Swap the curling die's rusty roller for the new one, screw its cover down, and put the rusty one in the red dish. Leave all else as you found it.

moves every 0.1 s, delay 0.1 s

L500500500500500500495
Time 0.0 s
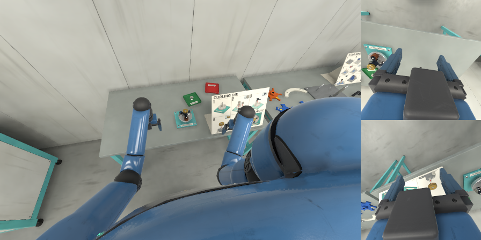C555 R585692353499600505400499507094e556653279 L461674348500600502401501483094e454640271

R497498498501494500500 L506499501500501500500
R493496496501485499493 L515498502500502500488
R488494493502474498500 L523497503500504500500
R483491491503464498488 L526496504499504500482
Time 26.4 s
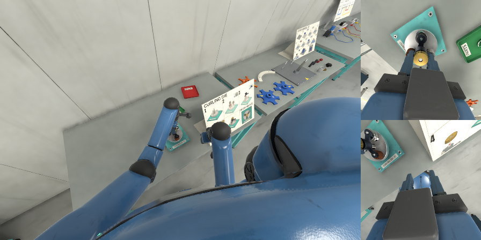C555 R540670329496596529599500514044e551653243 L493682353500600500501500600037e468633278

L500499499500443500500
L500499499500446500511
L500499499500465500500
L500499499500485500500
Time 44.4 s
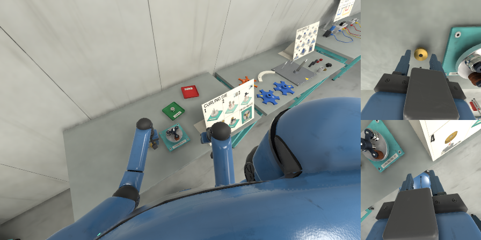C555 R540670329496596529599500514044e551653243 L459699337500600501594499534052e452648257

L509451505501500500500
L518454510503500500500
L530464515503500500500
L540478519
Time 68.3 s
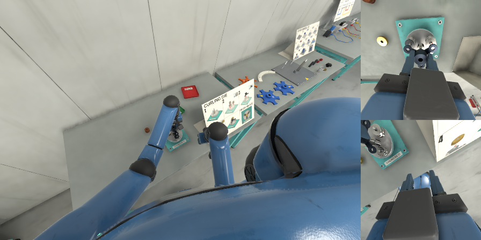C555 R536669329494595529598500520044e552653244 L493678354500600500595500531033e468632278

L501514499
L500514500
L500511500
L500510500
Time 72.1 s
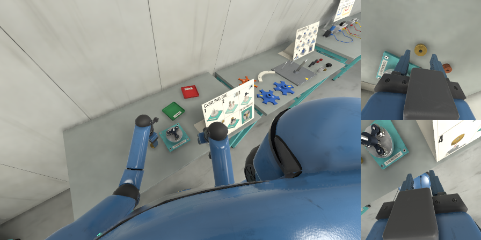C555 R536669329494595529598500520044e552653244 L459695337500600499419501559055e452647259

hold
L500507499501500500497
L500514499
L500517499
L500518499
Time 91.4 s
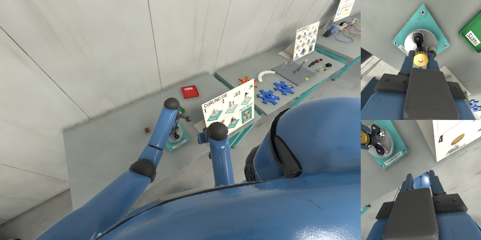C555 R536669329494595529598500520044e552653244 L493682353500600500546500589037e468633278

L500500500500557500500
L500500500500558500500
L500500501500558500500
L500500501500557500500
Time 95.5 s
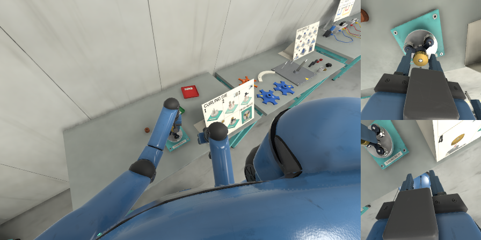C555 R536669329494595529598500520044e552653244 L493682353500600500599500514048e468633278

L500500500500443500500
L500500500500443500500
L500499500500443500500
L500499500500443500500
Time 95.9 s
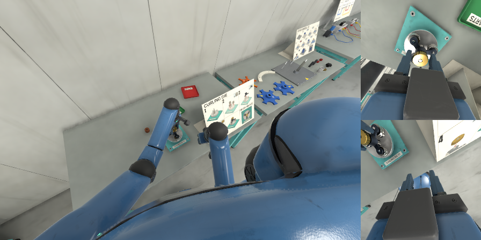C555 R536669329494595529598500520044e552653244 L493683354500600500553500585048e468633278

L500500500500443500500
L500500499500443500500
L500499499500443500500
L500500500500443500500
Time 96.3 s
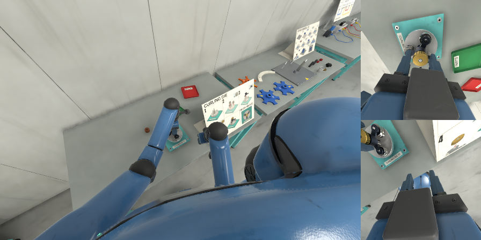C555 R536669329494595529598500520044e552653244 L493682353500600500468500595048e468633278

L500500500500447500477
L500500500500465500500
L500500500500485500500
L500499500500496500500
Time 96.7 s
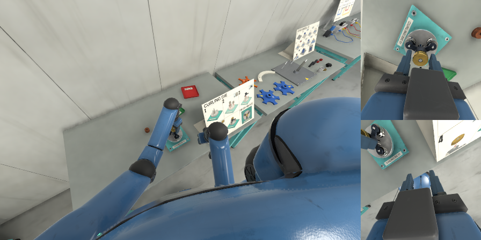C555 R536669329494595529598500520044e552653244 L493683353500600500418500557048e468633278

L500499500
L500499500500500500500
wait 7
L500499500500524500500
L500499500500549500500
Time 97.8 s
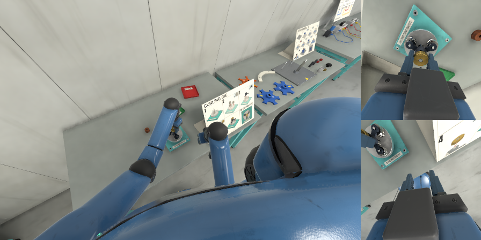C555 R536669329494595529598500520044e552653244 L493683353500600500417500555037e468633278

L500499500500556500500
L500499500500557500500
L500499500500558500500
L499499501500557500500
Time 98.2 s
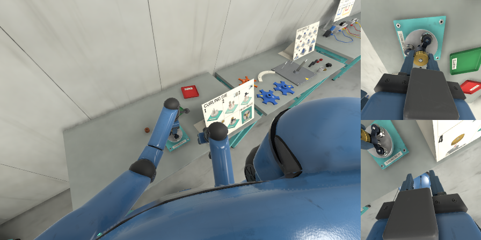C555 R536669329494595529598500520044e552653244 L493683353500600500471500596036e468633278

L499499501500557500500
L500499501500557499500
L500499501500557499500
L500499501500557500500
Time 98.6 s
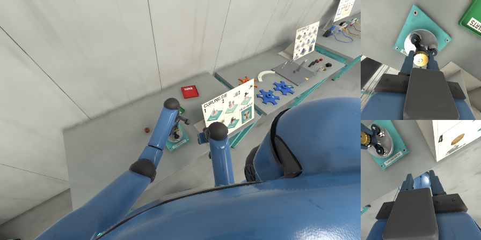C555 R536669329494595529598500520044e552653244 L493683353500600500556500583036e468633278

L500499501500557500500
L500499501500557500500
L500499501500557500500
L500499501500557500500
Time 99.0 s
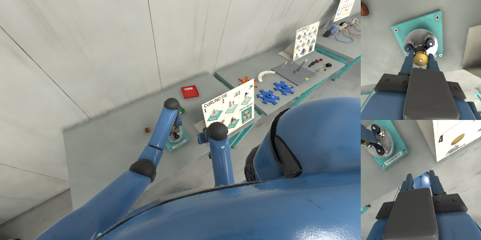C555 R536669329494595529598500520044e552653244 L493683353500600500600500500036e468633278

L500499501500557499500
L500499501500557499500
L500499501500557499500
L500499501500558499500
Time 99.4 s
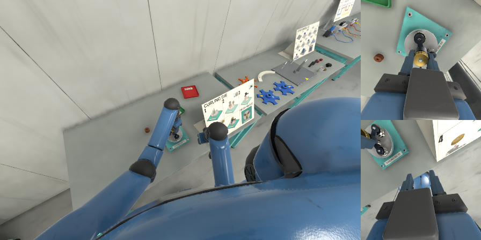C555 R536669329494595529598500520044e552653244 L493683353500600500564500423036e468633278

L500499501500558499500
L500499501500557499500
L500499501500557500500
L500499501500557500500
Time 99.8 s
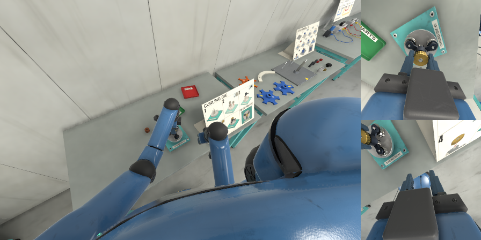C555 R536669329494595529598500520044e552653244 L493683353500600500482500402036e468633278

L500499500500557500500
L500499500500557500500
L500499500500557500500
L500499500500553500512
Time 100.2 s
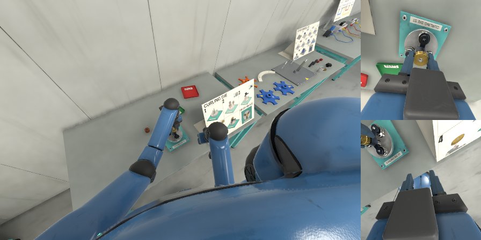C555 R536669329494595529598500520044e552653244 L493683353500600500413500451036e468633278

L500499500500535500500
L500499500500515500500
L500499500500505500500
hold
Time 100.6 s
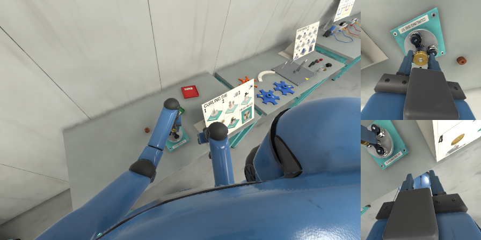C555 R536669329494595529598500520044e552653244 L493683354500600500400500502042e468633278

hold
hold
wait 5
L500500500500475500500
L500500500500451500500
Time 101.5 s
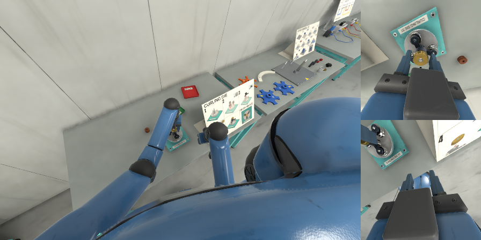C555 R536669329494595529598500520044e552653244 L493683354500600500400500504048e468633278

L500500500500443500500
L500500500500442500500
L500500500500442500500
L500499499500443500500
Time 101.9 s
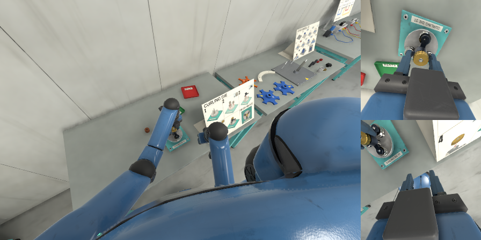C555 R536669329494595529598500520044e552653244 L493683354500600500428500430048e468633278

L500499499500442500500
L500500500499442500500
L500500500499443500500
L500499500500443500500
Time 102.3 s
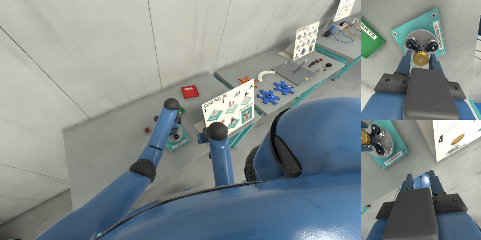C555 R536669329494595529598500520044e552653244 L493683353500600500509500400048e468633278

L500500500500442500500
L500500500500442500500
L500499500500442500500
L500500500500442500500
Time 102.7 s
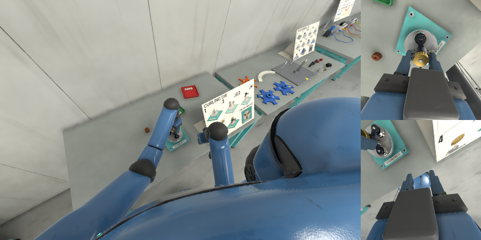C555 R536669329494595529598500520044e552653244 L493683353500600500576500435048e468633278

L500500500500442500500
L500500500500442500500
L500500499500442500500
L500500499499443500500
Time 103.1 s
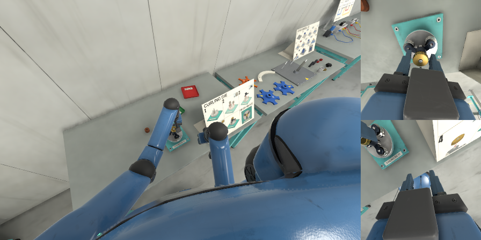C555 R536669329494595529598500520044e552653244 L493683354500600500596500529048e468633278

L500499500499443500500
L500499500500442500500
L500500500500442500500
L500500500500442500500
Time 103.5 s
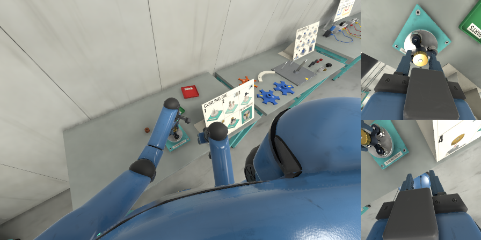C555 R536669329494595529598500520044e552653244 L493683353500600499538500592048e468632278

L500499500500442501500
L500499500500446501477
L500500500500465500500
L500500500500485500500
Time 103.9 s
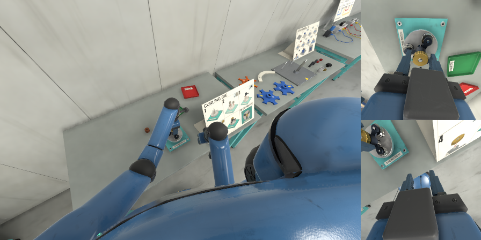C555 R536669329494595529598500520044e552653244 L493683354500600499454500589048e468632278

hold
hold
hold
hold
L500500500501522500500
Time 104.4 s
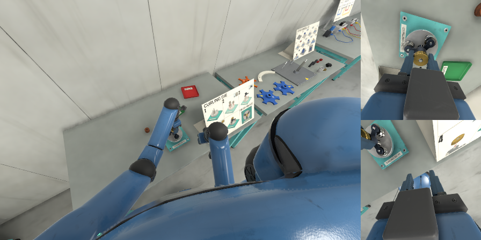C555 R536669329494595529598500520044e552653244 L493683353500600499443501582037e468632279

L500500500501544500500
L500500500500551500500
L500500500500552500500
L500500500500552500500
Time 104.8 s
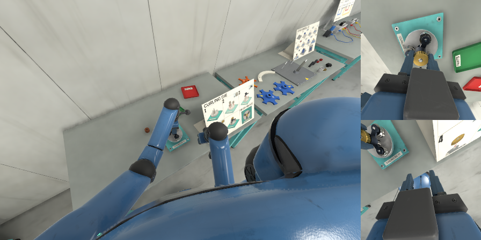C555 R536669329494595529598500520044e552653244 L493683353500600500492500600037e468632278

L500500500500552500500
L500500500500552500500
L500500501500552499500
L500500501500552499500
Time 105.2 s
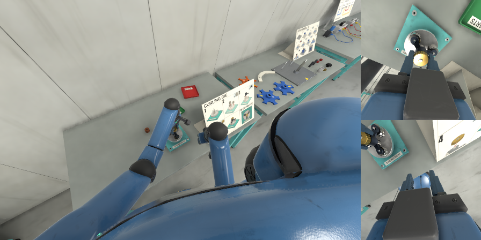C555 R536669329494595529598500520044e552653244 L493683353500600500566500575037e468633278

L500500501500552500500
L500500500500552500500
L500500500500551500500
L500500500500546500500
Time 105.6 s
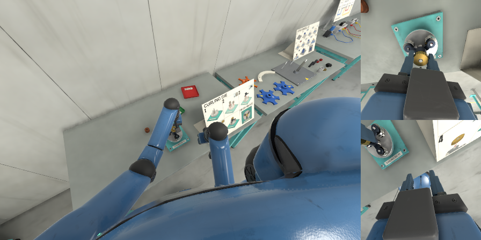C555 R536669329494595529598500520044e553653244 L493683354500600499599500515036e468632278

L500500500500540500500
L500500500500534500500
L500500500500529500500
L500500500500524500500
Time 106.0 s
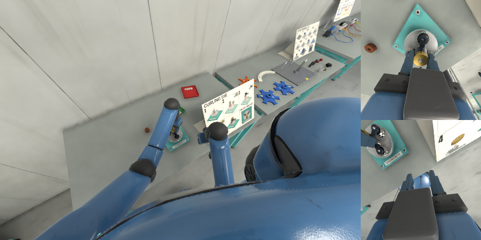C555 R536669329494595529598500520044e552653244 L493683353500600499585500447036e468632278

L500500500500519500500
L500500500500515500500
L500500500500512499500
L500500500500508499500
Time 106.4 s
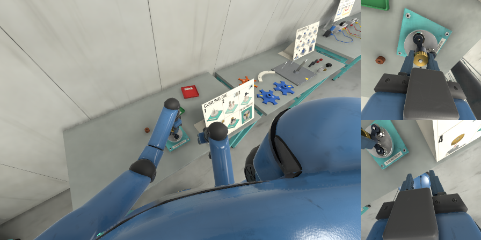C555 R536669329494595529598500520044e552653244 L493683353500600499568500427036e468632278

hold
L499500500500503500500
hold
hold
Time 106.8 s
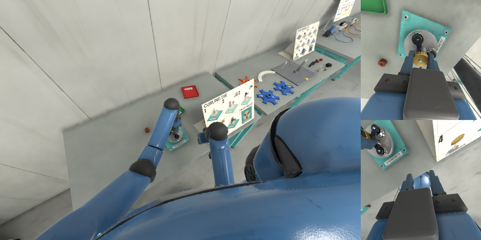C555 R536669329494595529598500520044e552653244 L493683354500600500563500422037e468633278

L499500500500502500517
hold
hold
hold
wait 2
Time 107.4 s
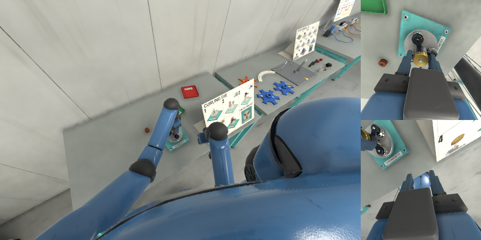C555 R536669329494595529598500520044e552653244 L493683353500600500562500421052e468633278

L501498500
L501488500
L499478500501499500500
L488476502503494500500
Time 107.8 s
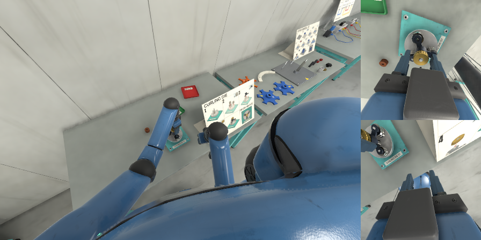C555 R536669329494595529598500520044e552653244 L493681354500600500561500421054e468632278

L476479505506487500500
L463489509509479499500
L454499511512474498500
L451504512513473496500
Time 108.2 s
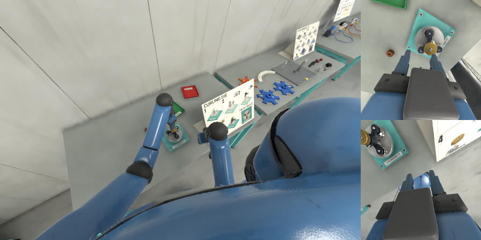C555 R535669329494595529598500520044e552653244 L483672356500600509575506434054e463635276

L451506512514473495500
L453513511513474494500
L456521510512476494500
L461528509511479494500
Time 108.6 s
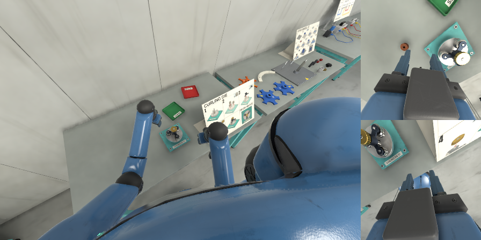C555 R536669329494595529598500520044e553653244 L462676361500596529596509472054e454642268

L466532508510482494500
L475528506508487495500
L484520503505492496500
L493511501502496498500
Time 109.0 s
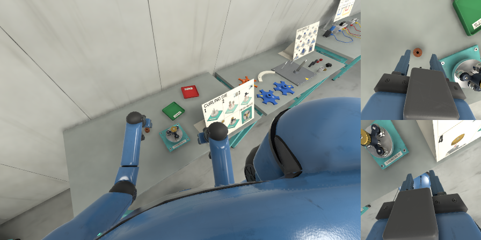C555 R536669329494595529598500520044e553653244 L447688365499591542600502500054e449646261

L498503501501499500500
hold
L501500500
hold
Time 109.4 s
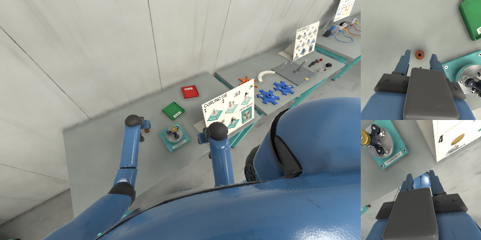C555 R536669329494595529598500520044e552653244 L444691365498590544600500504054e448647260

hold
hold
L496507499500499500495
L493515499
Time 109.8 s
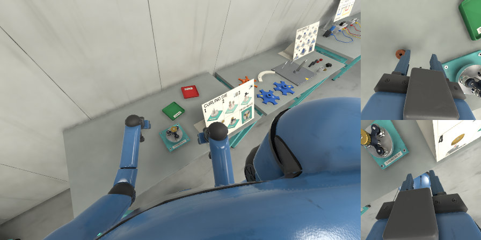C555 R536669329494595529598500520044e553653244 L445691365498590544600500504054e448647260

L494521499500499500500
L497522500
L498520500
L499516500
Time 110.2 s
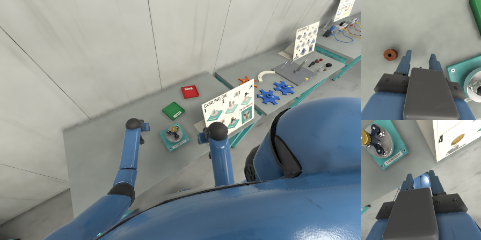C555 R536669329494595529598500520044e553653244 L443700365498590544600500505049e448647259

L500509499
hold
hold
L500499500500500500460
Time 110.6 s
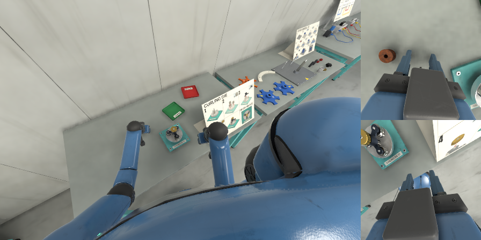C555 R536669329494595529598500520044e552653244 L442704365498590544600500505049e448647259

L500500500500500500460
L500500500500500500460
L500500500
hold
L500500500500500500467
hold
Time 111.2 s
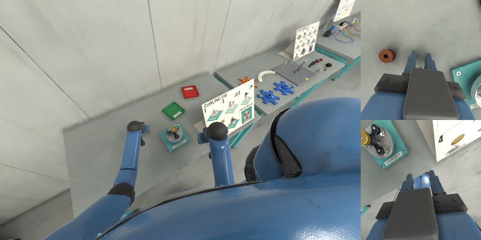C555 R536669329494595529598500520044e552653244 L442704365498590544600500505019e448647259

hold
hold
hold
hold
